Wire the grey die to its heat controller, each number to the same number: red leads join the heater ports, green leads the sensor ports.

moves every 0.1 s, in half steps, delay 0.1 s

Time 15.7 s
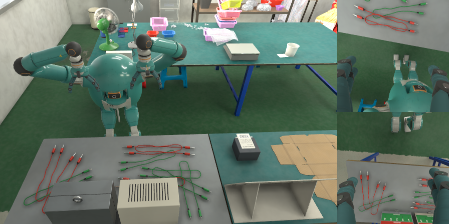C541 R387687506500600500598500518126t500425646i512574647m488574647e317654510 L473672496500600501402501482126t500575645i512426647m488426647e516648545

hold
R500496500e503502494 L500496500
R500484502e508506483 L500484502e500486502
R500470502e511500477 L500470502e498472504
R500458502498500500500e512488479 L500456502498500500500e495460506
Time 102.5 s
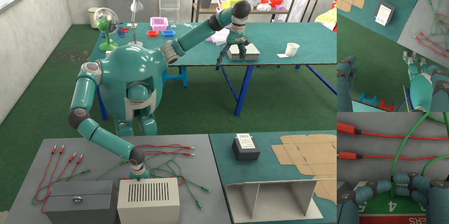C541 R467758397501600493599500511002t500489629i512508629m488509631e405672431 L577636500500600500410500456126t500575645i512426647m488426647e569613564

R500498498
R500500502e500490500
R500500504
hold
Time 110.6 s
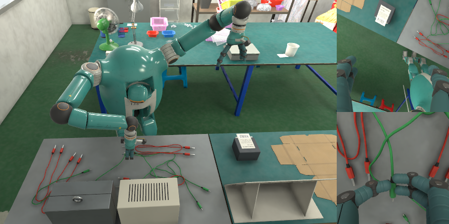C541 R449749444488599499510500401002t500489629i512508629m488510630e388663432 L577636499500600501410500456126t500575645i512426647m488426647e569612565

R410500446500438498500e406476525
R400500437500430498500e395474536
R396502438502428500500e400478544
R395498436502426500500e404476551
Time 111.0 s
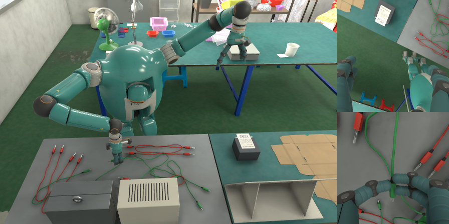C541 R431748433491599494551500414002t500489629i512508629m488510630e369657437 L577636499500600501410500456126t500575645i512426647m488426647e569613564

R393500436500424500500e419478552
R395502436500424500500
R400500437502426500500
R402498437502428500500
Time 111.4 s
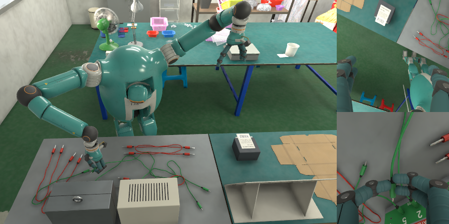C541 R408748419496600492589500454002t500489629i512508629m488510630e351653448 L577637499500600501410500456126t500575645i512426647m488426647e569613564

R410504444500436500500
R425514449500444502500
R452530458500462502500
R477546470500480500500
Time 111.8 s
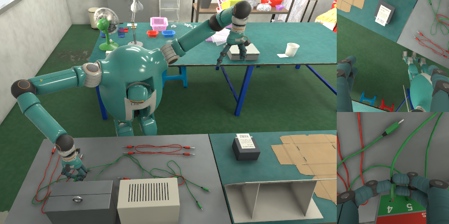C541 R388749407500600492600500500002t500489629i512508629m488510630e343651455 L577636499500600501410500456126t500575645i512426647m488426647e569613564

R492542483
R499528490
hold
R500504500
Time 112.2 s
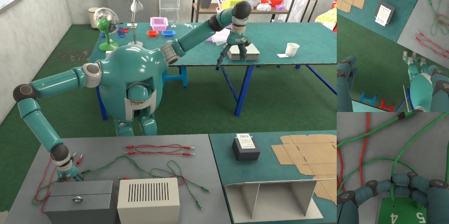C541 R385757402501600493600500509002t500489629i512508629m488510630e345655452 L577636499500600501410500456126t500575645i512426647m488426647e569613564

hold
hold
R501498494500498500500
R501498488e509496493
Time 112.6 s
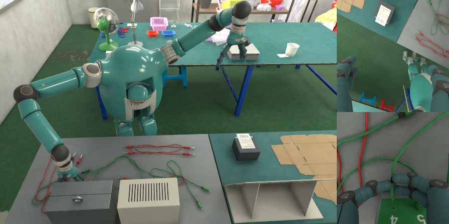C541 R385758402501600492600500509002t500489629i512508629m488510630e345656452 L577636499500600501410500456126t500575645i512426647m488426647e569613564

R502498482
R504498478
R500500480
R500498480
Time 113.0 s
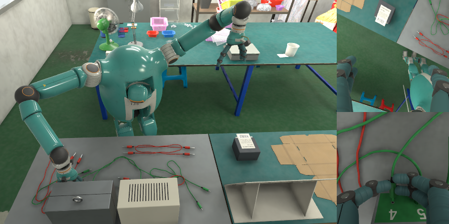C541 R386757398501600492600500509002t500489629i512508629m488510630e347656450 L577636499500600501410500456126t500575645i512426647m488426647e569612565

R502498482
R502498478t500524480i500481487m500477485
R502498476
R503496470
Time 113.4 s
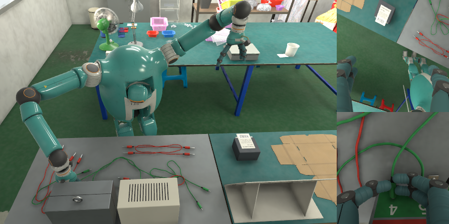C541 R386757396500600493600500509002t500489629i512508629m488510631e349657449 L577636499500600501410500456126t500575645i512426647m488426647e569612564

R503496470
R501496474
hold
hold
R502496484
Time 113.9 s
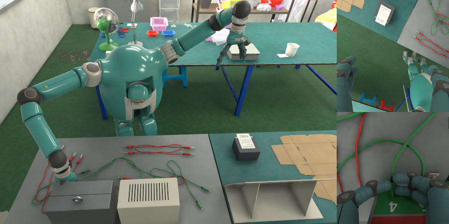C541 R386757394500600494600500509002t500489629i512508629m488510631e350658448 L577636500500600500410500456126t500575645i512426647m488426647e569612565

R501498492
R502498498
R500500502
R500500504
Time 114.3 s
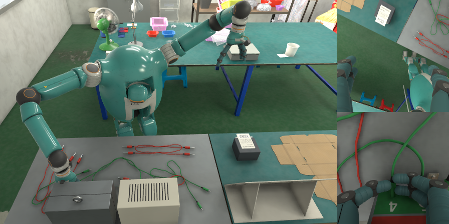C541 R386757394500600493600500509002t500489629i512508629m488510631e349657448 L577636499500600501410500456126t500575645i512426647m488426647e569612565

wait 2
R500498502i500480487
Rt500518486i500487491m500483489
R500496500t500504495i500499498m500497496
R500490500t500494500i500508501m500507499
